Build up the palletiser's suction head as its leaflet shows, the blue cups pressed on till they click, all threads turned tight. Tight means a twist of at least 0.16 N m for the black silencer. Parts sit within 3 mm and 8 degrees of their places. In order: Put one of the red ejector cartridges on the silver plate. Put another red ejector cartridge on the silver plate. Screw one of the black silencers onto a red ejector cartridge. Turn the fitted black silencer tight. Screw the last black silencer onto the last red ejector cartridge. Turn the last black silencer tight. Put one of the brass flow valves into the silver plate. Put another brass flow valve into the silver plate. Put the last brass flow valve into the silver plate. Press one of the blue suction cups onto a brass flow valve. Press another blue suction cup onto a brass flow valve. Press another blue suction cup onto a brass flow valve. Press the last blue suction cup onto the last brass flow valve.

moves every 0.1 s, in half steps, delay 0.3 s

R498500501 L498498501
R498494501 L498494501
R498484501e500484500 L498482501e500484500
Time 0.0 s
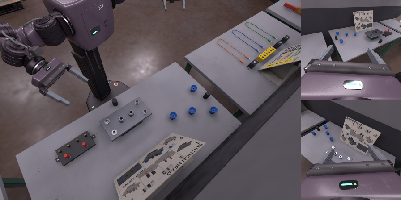C561 R440622318580551468474482405110e322622364 L544643493514535407401501486110e452617563

R497468499e499468503 L498468501e500468500
R497456499e501460497 L498456501e500462500
R496456501e503462495 L498454501e500464500
R498460501e501464497 L497458499e500464500
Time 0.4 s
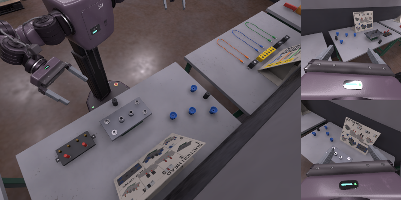C561 R440619318580551468474482405110e323620364 L544640493514535407401501486110e452616563

R498462501e500464500 L497462499e500464500
R498464501e500464500 L498464501e500464500
R498462501e500462500 L498462501e500462500
R497460499e500462500 L498460501e500460500
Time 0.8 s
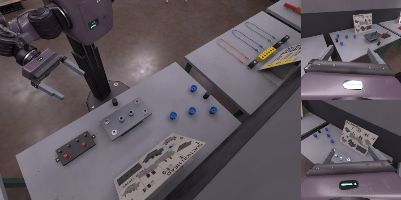C561 R440610318580551468474482405110e323612363 L544631493514535407401501486110e452607563

R497462499e500462500 L498462501e500462500
R498466501e499464503 L498464501e500464500
R498472501e497468505 L497472499e500466500
Re496478508 L497486499e500476500
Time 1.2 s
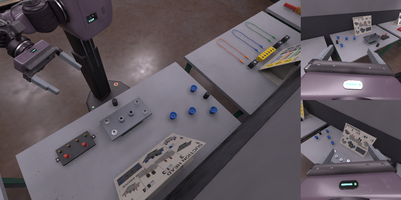C561 R440601318580551468474482405110e323603363 L544622493514535407401501486110e452599563

L498496501
hold
hold
hold
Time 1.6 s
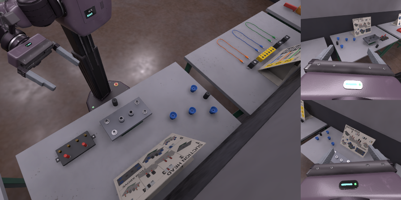C561 R440597318580551468474482405110e322597364 L544618493514535407401501486110e452592563

hold
B501502495
B503505486
B505509475
B508513464
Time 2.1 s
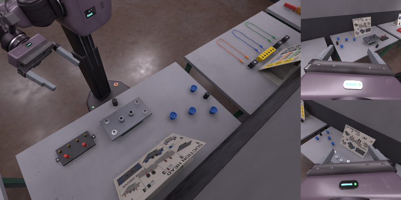C561 R440597318580551468474482405110e322597364 L544618493514535407401501486110e452592563

B510516454
B512519446
B513521439
B515523432
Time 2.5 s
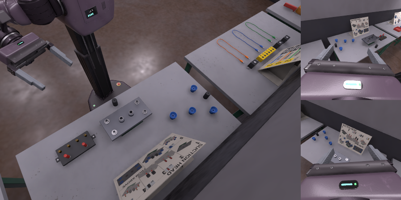C561 R432597318577551461466482408110e320597372 L551617482506535407400502495110e464592561

B516524427
B517526424
B517526423
B518526423
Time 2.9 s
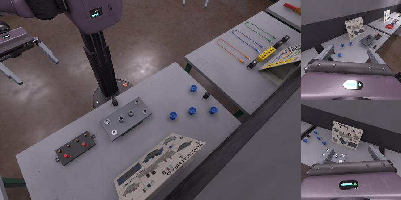C561 R417597320568551447448482416110e317597394 L566618458487535407401502514110e493592553

B517526424
B516525427
B515523431
B514521437
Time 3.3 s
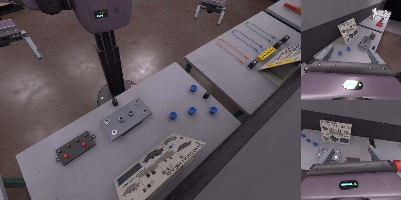C561 R399597327553551432430482431110e319597421 L577618425465535413407501537110e528592534

B512519445
B510517454
B508513463
B506509473
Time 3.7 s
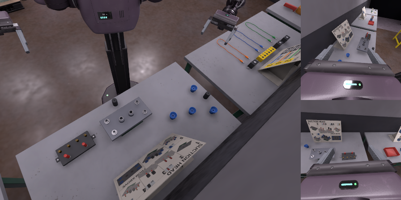C561 R386597335538551423417482447110e327597445 L579618395448535422417501556110e555592511

B503506483
hold
hold
hold
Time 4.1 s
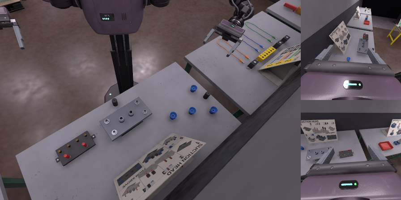C561 R380597340530551419412482456110e333597458 L578618380440535428423501564110e567592496

hold
hold
hold
hold
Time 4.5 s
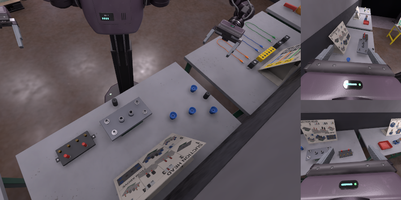C561 R379597341530551419412482456110e334597459 L578618380440535428423502564110e569592495

hold
hold
R494522487502500499460
R493546471502500499460
R494568456503500497460
